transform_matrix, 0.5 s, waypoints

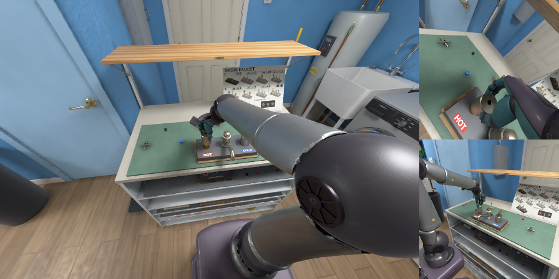R 487 98 132, 0 0 -100, 93 37 0, 42, tips 15 19 124, 23 76 125, 6 76 125, -10 43 56, -22 42 50. Base. Head -7 46. Camera 21 143 580, 69 -9 -72, -13 -99 0
matrix: -0.372 0.928 0.001 0.487 0.928 0.372 0.000 0.098 0.000 0.001 -1.000 0.132; gripper: 0.042; thumb: 0.015 0.019 0.124; index: 0.023 0.076 0.125; middle: 0.006 0.076 0.125; ring: -0.010 0.043 0.056; little: -0.022 0.042 0.050
base: 0.000 0.000 0.000
head: -0.130 0.800

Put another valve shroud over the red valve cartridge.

matrix: -0.372 0.928 0.001 0.487 0.928 0.372 0.000 0.099 -0.001 0.001 -1.000 0.096; gripper: 0.027; thumb: 0.017 0.044 0.118; index: 0.022 0.063 0.123; middle: 0.006 0.064 0.121; ring: -0.010 0.042 0.056; little: -0.021 0.042 0.050
